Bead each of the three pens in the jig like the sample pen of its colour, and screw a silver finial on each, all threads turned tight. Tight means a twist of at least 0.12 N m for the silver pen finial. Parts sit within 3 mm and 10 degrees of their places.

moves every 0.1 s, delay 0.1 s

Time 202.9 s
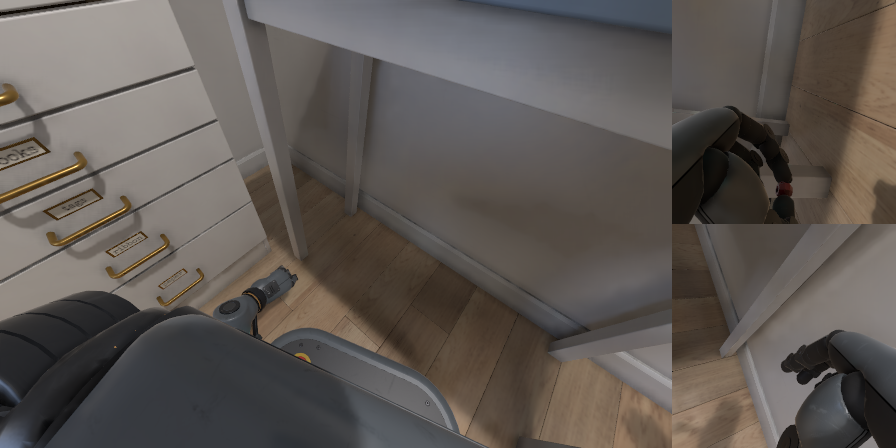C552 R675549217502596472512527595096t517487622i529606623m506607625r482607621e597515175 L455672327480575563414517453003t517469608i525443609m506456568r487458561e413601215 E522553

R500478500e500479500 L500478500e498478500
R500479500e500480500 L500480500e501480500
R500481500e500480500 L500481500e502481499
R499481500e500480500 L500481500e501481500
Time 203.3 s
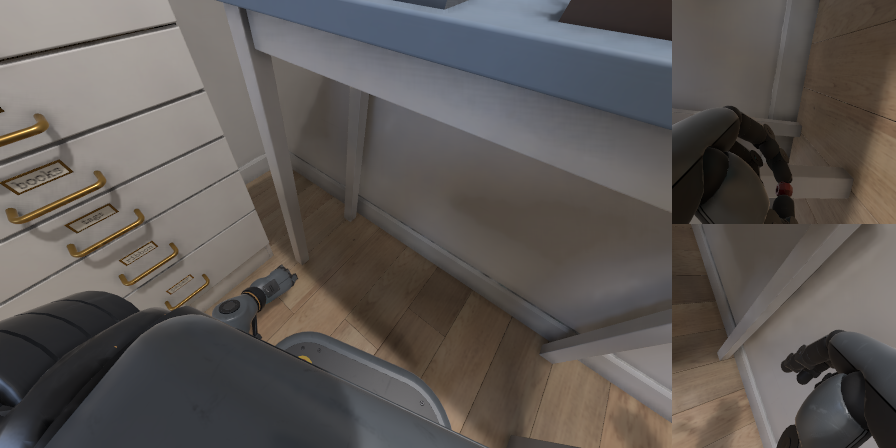C552 R675548217502596472512527595096t517487622i529606623m506607625r482607621e597514175 L455672327480575563413517453003t517469608i525443609m506456568r487458561e413601215 E522553

R500481500e500480500 L500481500e501481500
R500480500e500480500 L500480500e500480500
R500480500e500480500 L500480500e501480500
R500479500e500480500 L500479500e500479500
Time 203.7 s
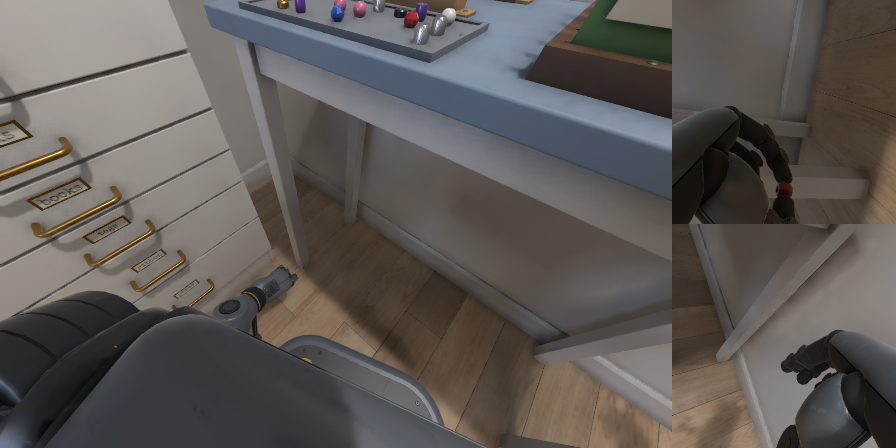C552 R675548217502596472512527595096t517487622i529606623m506607625r482607621e597514175 L456672327480575563413516453003t517469608i525443609m506456568r487458561e413601215 E522553

R500480500e500479500 L499480500e501480500
R500481500e500480500 L500481500e501480500
R500479500e500480500 L500479500e499479500
R500479500e500480500 L500479500e499479500
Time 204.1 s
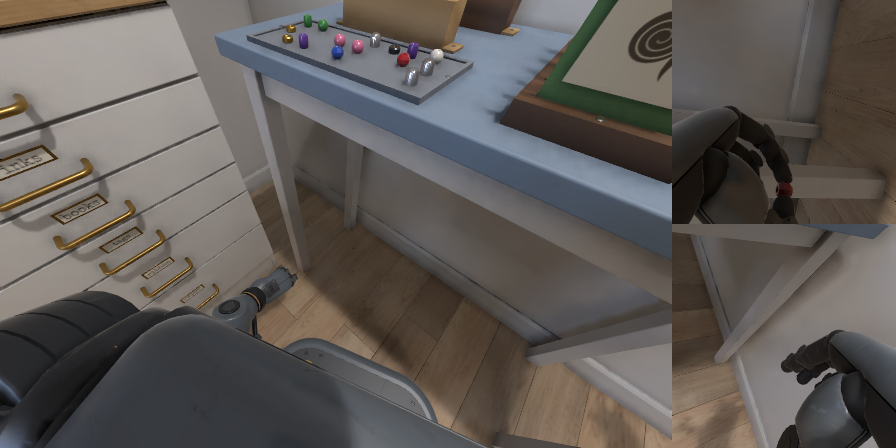C552 R675548217502596472512527595096t517487622i529606623m506607625r482607621e597514175 L455672327480575563414517453003t517469608i525443609m506456568r487458561e413601215 E522553

R500480500e500480500 L500480500e500480500
R500480500e500480500 L500480500e501481500
R500480500e500480500 L500480500e501480500
R499480500e500480500 L500481500e501480500
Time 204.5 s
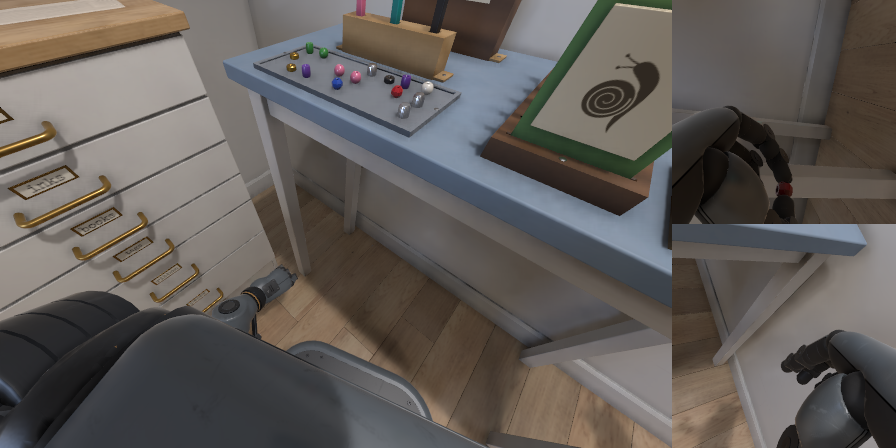C552 R675548217502596472512527595096t517487622i529606623m506607625r482607621e597514175 L455672327480575563413516453003t517469608i525443609m506456568r487458561e413601215 E522553

R500480500e500480500 L500481500e501481500
R500480500e500480500 L500480500e500481500
R500481500e500480500 L500480500e500480500
R500479500e500480500 L500479500e499479500
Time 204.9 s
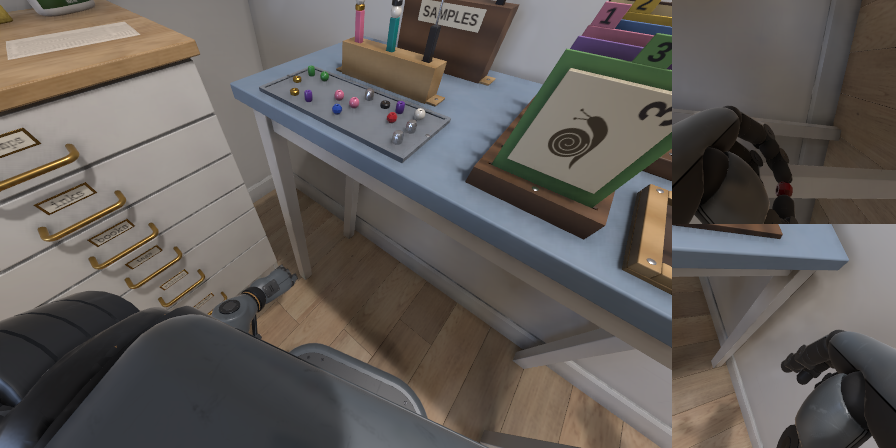C552 R675548217502596472512527595096t517487622i529606623m506607625r482607621e597514175 L455672327480575562413516453003t517469608i525443609m506456568r487458561e413601215 E522553

R500479500e500480500 L500480500e500480500
R500480500e500480500 L500481500e501481500
R500482500e500480500 L500481500e502481500
R500480500e500480500 L500480500e501480500
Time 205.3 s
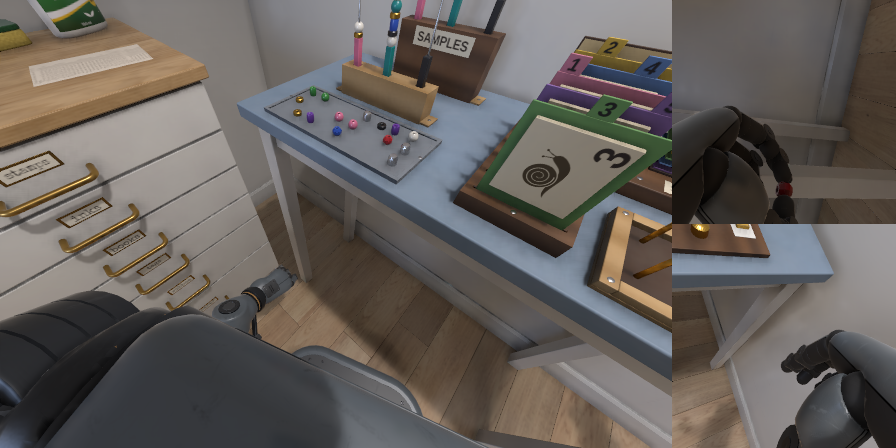C552 R675548217502596472512527595096t517487622i529606623m506607625r482607621e597514175 L455672327480575563413517453003t517469608i525443609m506456568r487458561e413601215 E522553

R500479500e500480500 L500479500e499479500
R500479500e500480500 L500479500e499479501
R500480500e500480500 L500480500e500480500
R500480500e500480500 L500480500e501480500
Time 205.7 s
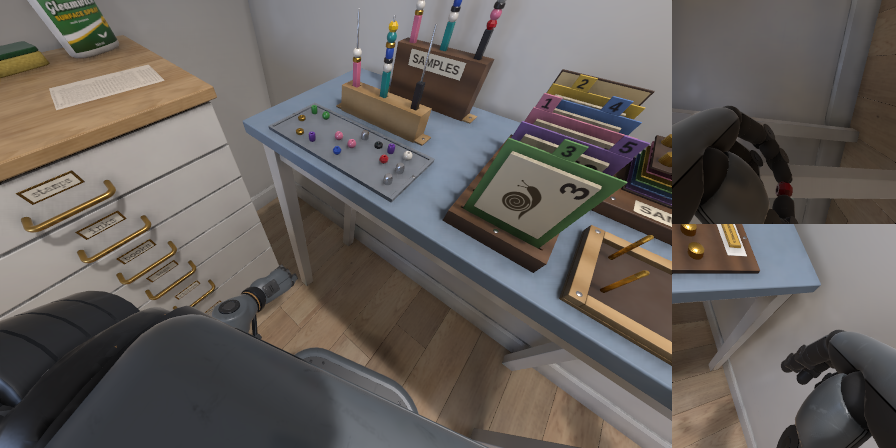C552 R675548217502596472512527595096t517487622i529606623m506607625r482607621e597514175 L455672327480576562413516453003t517469608i525443609m506456568r487458561e413601215 E522553

R499479500e500479500 L500480500e500480500
R499480500e500480500 L500481500e501481500
R500481500e500481500 L500481500e501481500
R500481500e500481500 L500480501e500480500
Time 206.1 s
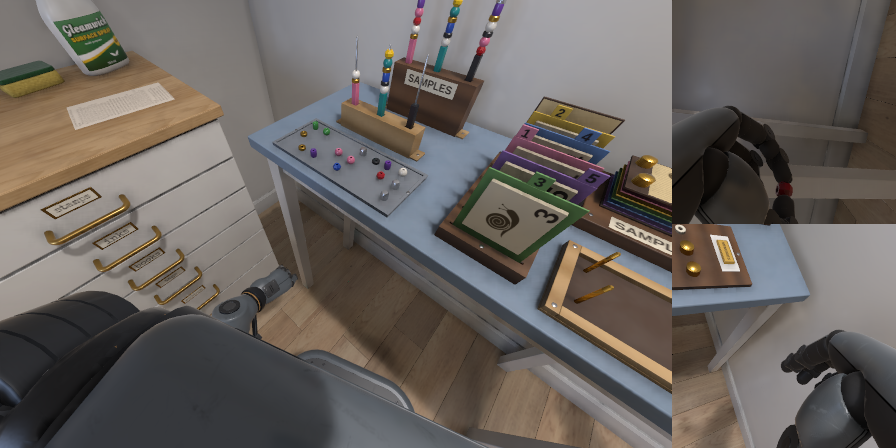C552 R675548217502596472512527595096t517487622i529606623m506607625r482607621e597514175 L456672327480576562414517453003t517469608i525443609m506456568r487458561e413601215 E522553

R500481500e500480500 L500480501e501480500
R500480500e500479500 L500480500e501480500
R500480500e500479500 L500481499e502480499
R500482500e500480499 L500483500e505482498
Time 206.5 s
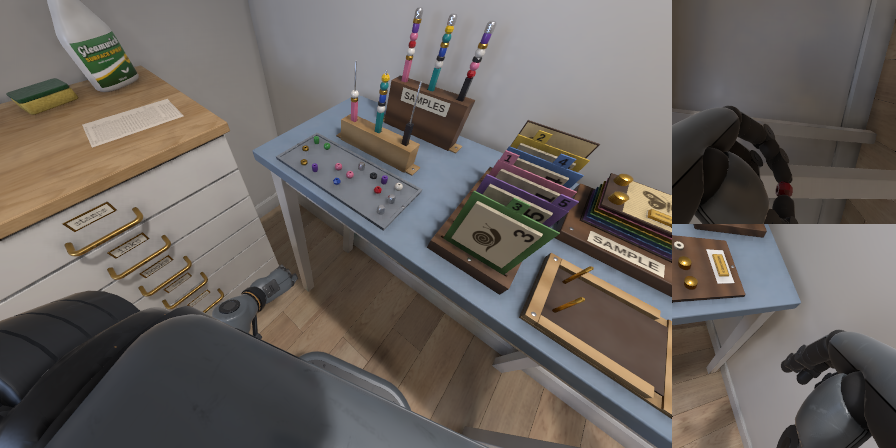C552 R675549217502596472512527595096t517487622i529606623m506607625r482607621e597514175 L455672327480575563413517453003t517469608i525443609m506456568r487458561e413601215 E522553

R500486500e499481499 L500486500e508484498
R500490500e500486499 L499489500e505488499
R500493500e500492500 L500493500e501493500
R500495500 L500496500e499496500
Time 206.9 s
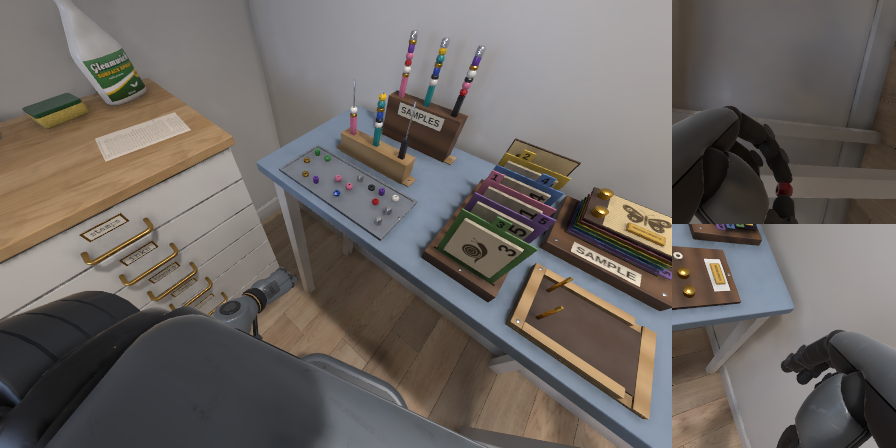C552 R675550217502596472512527595096t517487622i529606623m506607625r482607621e597515175 L455674327480576562414516453003t517469608i525443609m506456568r487458561e416602214 E522553

hold
hold
hold
L500499500
R500497501 L500496500
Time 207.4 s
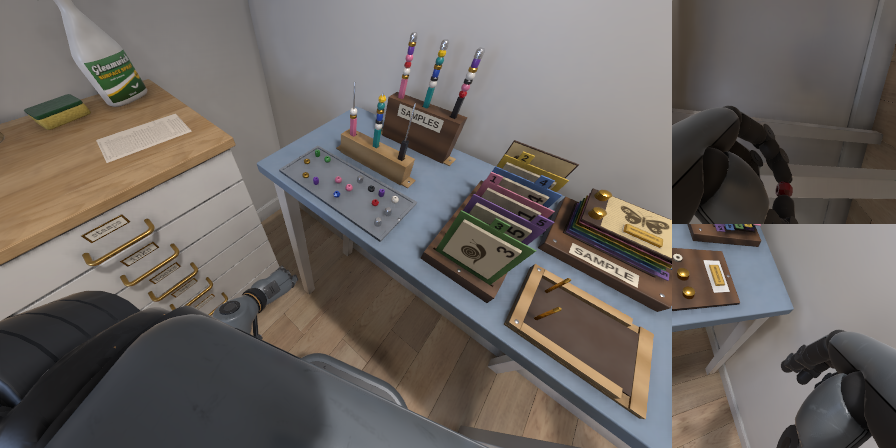C552 R675550217502596472512527595096t517487622i529606623m506607625r482607621e597515175 L455674327480575563413516453003t517469608i525443609m506456568r487458561e415602214 E522553

R500493501e500494500 L500493500e500493500
R499489500e500489499 L500490500e503490499
R499487499e499486499 L500487500e503487500
R500485500e500484500 L500484500e500484500
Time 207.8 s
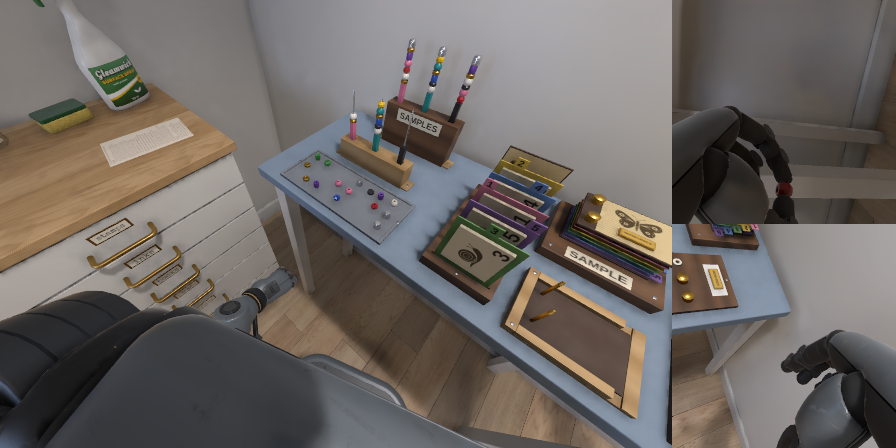C552 R675550217502596472512527595096t517487622i529606623m506607625r482607621e597515175 L455674327480575563414516453003t517469608i525443609m506456568r487458561e415602214 E522553

R500481501e500481500 L500481500e500481500
R500478500e500479501 L500479500e498479501
R500475500e501479501 L500476500e494477502
R500474500e501479501 L500474500e492476502
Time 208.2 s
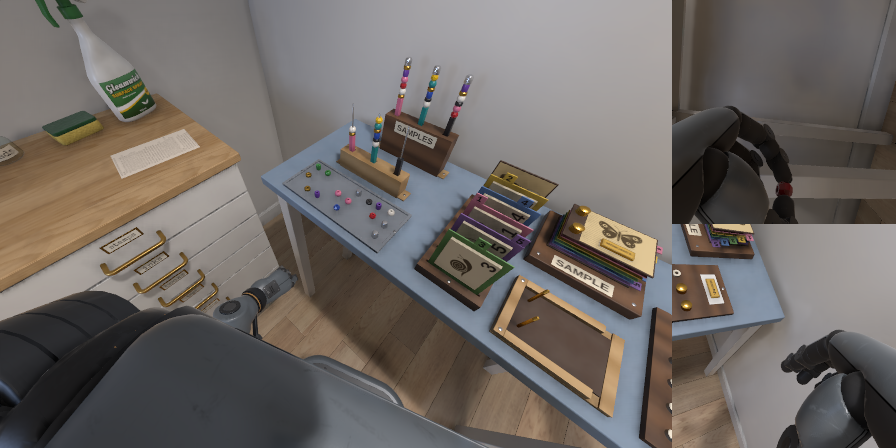C552 R675549217501596472512527595096t517487622i529606623m506607625r482607621e597514175 L455673327480575563413517453003t517469608i525443609m506456568r487458561e414601215 E522553

R500477500e500479500 L500477500e497478501
R500479500e500479500 L500479500e500479500
R500480500e500479500 L500480500e501480500
R500480500e500480500 L500480500e501480500
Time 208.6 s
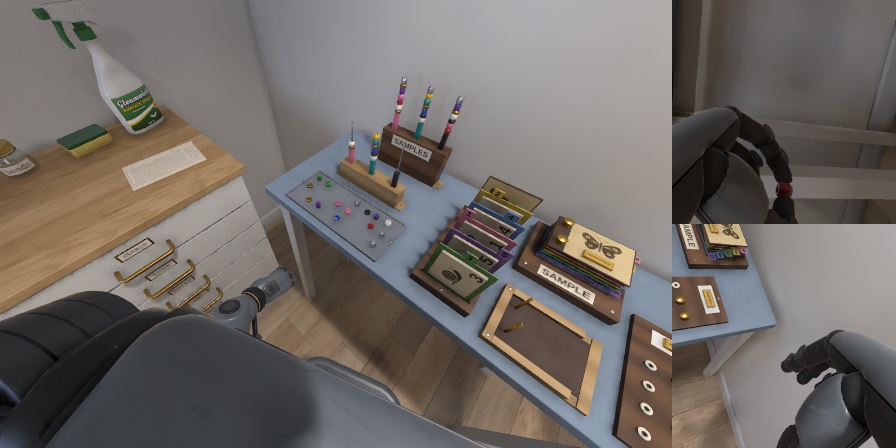C552 R675548217502596472512527595096t517487622i529606623m506607625r482607621e597514175 L455672327480575563413516453003t517469608i525443609m506456568r487458561e413601215 E522553

R500479500e500480500 L500480500e500480500
R500479500e500480500 L499479500e499479500
R500480500e500480500 L500480500e500480500
R500481500e500480500 L500481500e502481500
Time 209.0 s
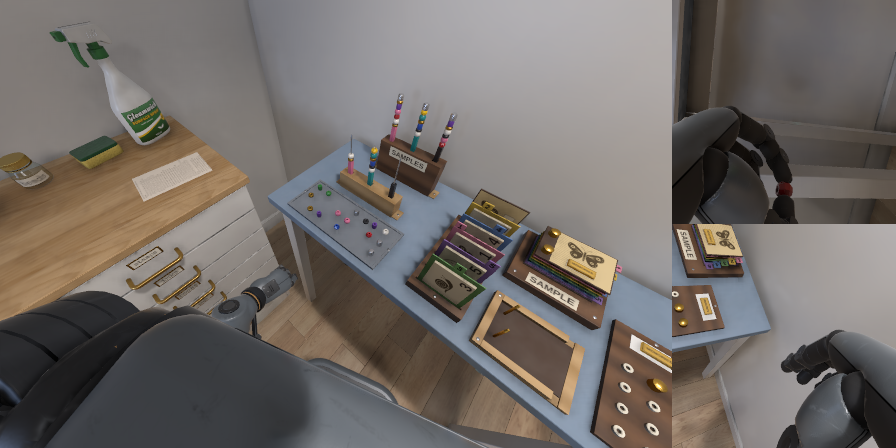C552 R675548217502596472512527595096t517487622i529606623m506607625r482607621e597514175 L455672327480576562413516453003t517469608i525443609m506456568r487458561e413601215 E522553

R500480500e500480500 L500479500e500480500
R500479500e500480500 L500479500e499479500
R499480500e500480500 L500480500e501480500
R499480500e500480499 L500481501e502481500
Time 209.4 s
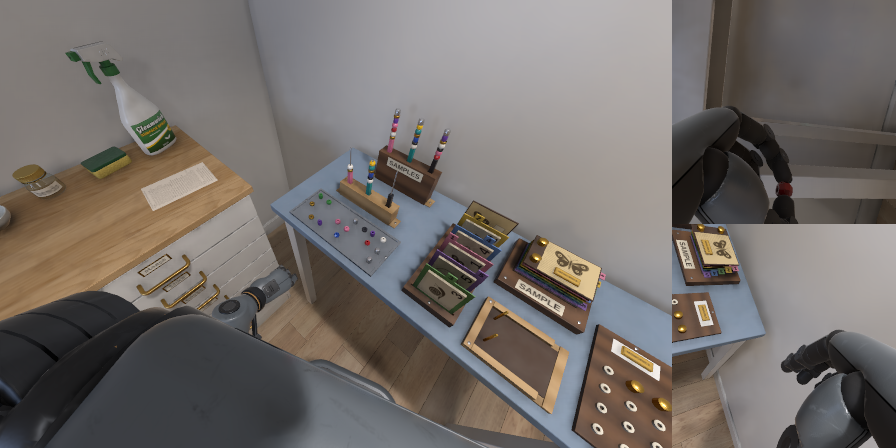C552 R675548217502596472512527595096t517487622i529606623m506607625r482607621e597514175 L456672327480575563413517453003t517469608i525443609m506456568r487458561e413601215 E522553

R500479500e500479500 L500479501e499479500
R500479500e500479500 L500479500e499479500
R500480500e500479500 L500480499e500479499
R500480500e500480500 L500480500e501480499
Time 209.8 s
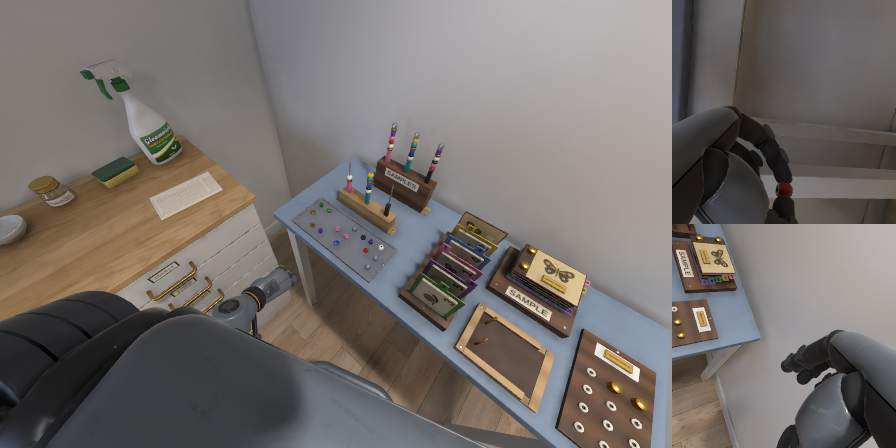C552 R675548217502596472512527595096t517487622i529606623m506607625r482607621e597514175 L455672327480576562413516453003t517469608i525443609m506456568r487458561e413601215 E522553

R500480500e500480500 L500480500e501480500
R500479500e500480500 L500479500e499479500
R500479500e500479500 L500479500e499479500
R500479500e500479500 L500480500e501480500
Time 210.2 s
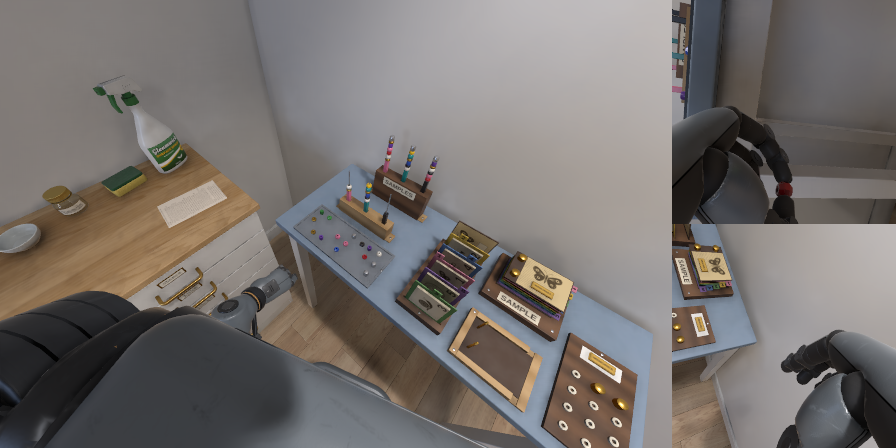C552 R675548217502596472512527595096t517487622i529606623m506607625r482607621e597514175 L455672327480576562413516453003t517469608i525443609m506456568r487458561e413601215 E522553

R500479500e500479500 L500479500e500479500
R500479500e500479500 L500479500e501479500
R500479500e500479500 L500479500e500479500
R500479500e500479500 L500479500e499479500
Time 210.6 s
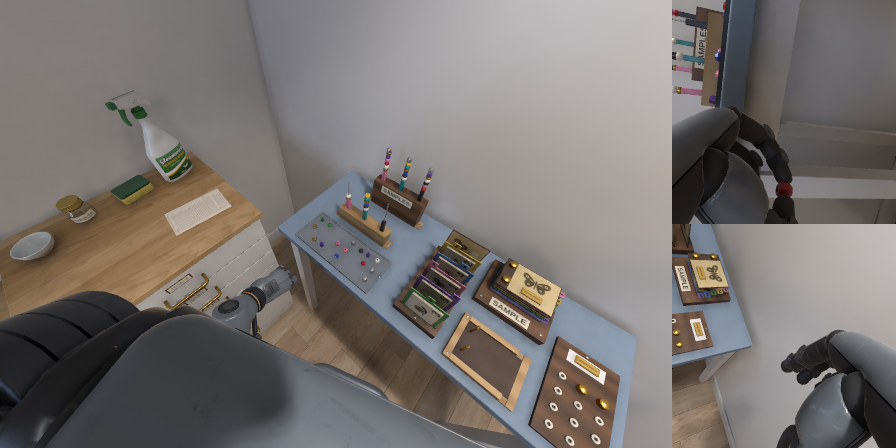C552 R675548217502596472512527595096t517487622i529606623m506607625r482607621e597514175 L455672327480575562414516453003t517469608i525443609m506456568r487458561e413601215 E522553

R499480500e500480500 L500480500e501480500
R499480500e500480500 L500480500e501480500
R500480500e500480500 L500480500e501480500
R500480500e500480500 L500480500e501480500
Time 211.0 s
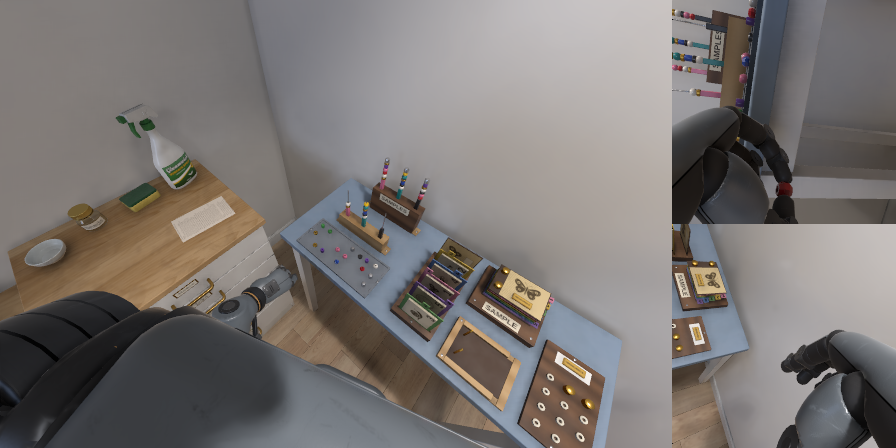C552 R675548217502596472512527595096t517487622i529606623m506607625r482607621e597515175 L455672327480575563413516453003t517469608i525443609m506456568r487458561e413601215 E522553

R500479500e500479500 L500479500e500479500
R500479500e500479500 L499479500e500479500
R500478500e500479500 L499479500e499479500
R500480500e500480500 L500480500e500480500
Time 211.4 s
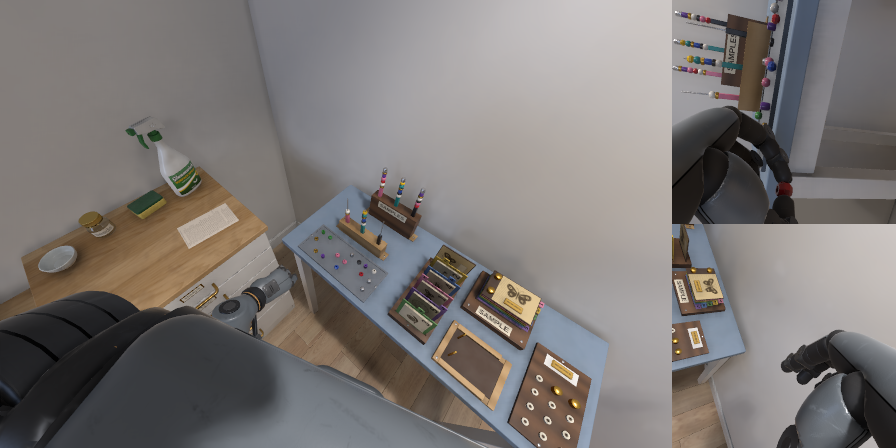C552 R675548217502596472512527595096t517487622i529606623m506607625r482607621e597514175 L455672327480576562413516453003t517469608i525443609m506456568r487458561e413601215 E522553

R500480501e500480500 L500480500e500480500
R500480501e500480500 L500480500e501480500
R500480500e500480500 L500481500e502480500
R500483500e499480499 L500483500e505482499
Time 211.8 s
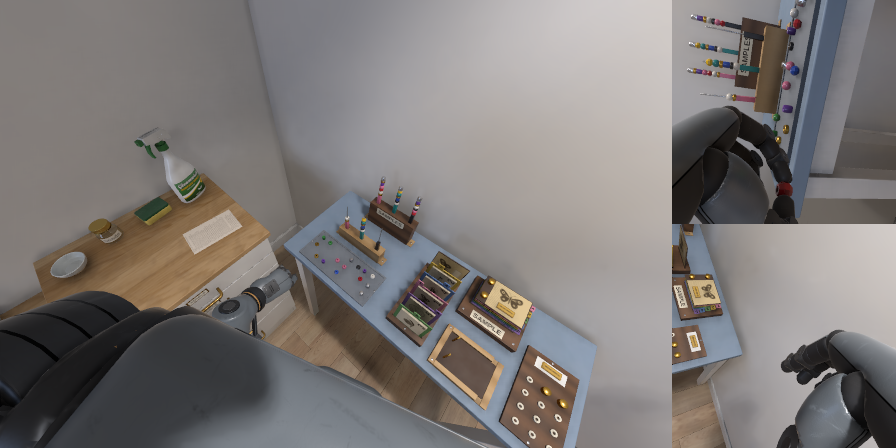C552 R675549217502596472512527595096t517487622i529606623m506607625r482607621e597515175 L455672327480576562413516453003t517469608i525443609m506456568r487458561e413601215 E522553

R500486500e499480499 L500486500e508484498
R500489500e499485499 L500489500e506488499
R500492500e500492499 L500492500e502492500
R499495500e500497500 L500495501e499496500
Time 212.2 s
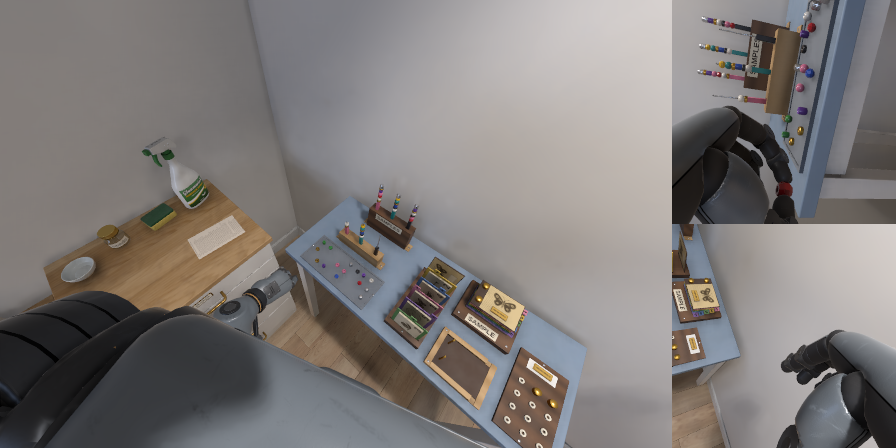C552 R675550217502596472512527595096t517487622i529606623m506607625r482607621e597515175 L455674327480575562414516453003t517469608i525443609m506456568r487458561e416602214 E522553

Le498499500
hold
R500499500
hold
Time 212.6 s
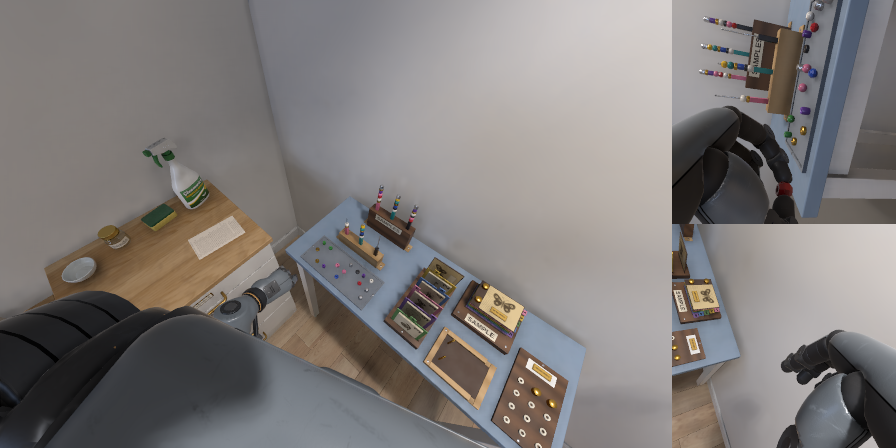C552 R675550217502596472512527595096t517487622i529606623m506607625r482607621e597515174 L455674328480575563413516453003t517469608i525443609m506456568r487458561e415602215 E522553

hold
L514500511499500499500
L528501522498500499500e466507548
L532502527497500499500e468508559
L531503527496500499500
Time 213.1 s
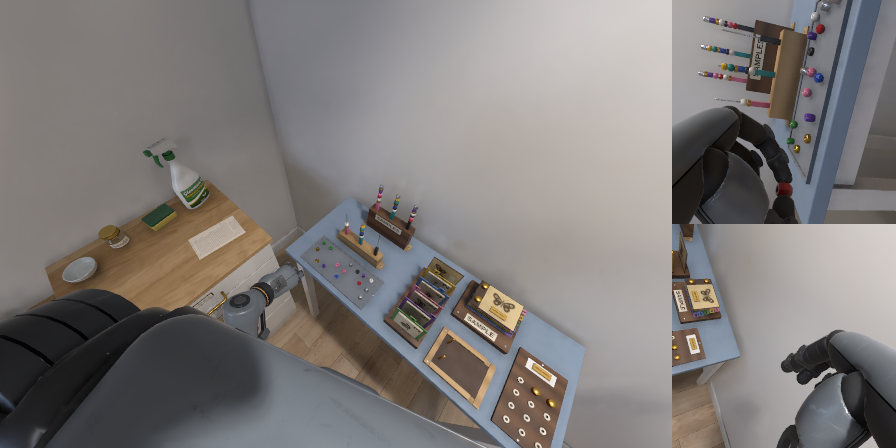C552 R675550217501596472512527596096t517487622i529606623m506607625r482607621e597515175 L463674334481577561414517452003t517469608i525443609m506456568r487458561e405605231 E522553

L532502526496500499500
L533501525497500499500
L533501525497500498500t502496499
L532502525497500498500i500503499m500500499
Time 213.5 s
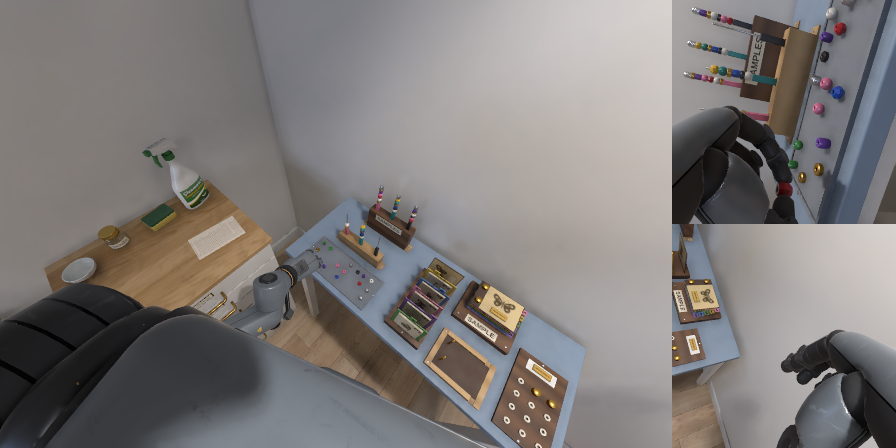C552 R675550217502596472512527595096t517487622i529606623m506607625r482607621e597515174 L477676345482580557414516451003t517469608i525443609m506456568r487458561e405610252 E522553

L531506525497500499500r500500499
L531510525498500499500
L528517524
L522523520
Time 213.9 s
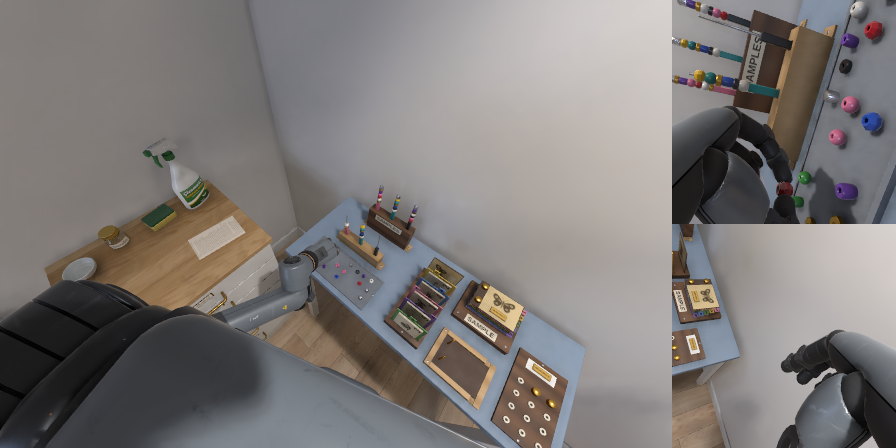C552 R675550217502596472512527595096t517487622i529606623m506607625r482607621e597515174 L491679356483582554414515451003t518468608i525443609m506456568r487458560e416616265 E522553

L513520512
L504515503
L500510499t501497499
L499507499t501498499
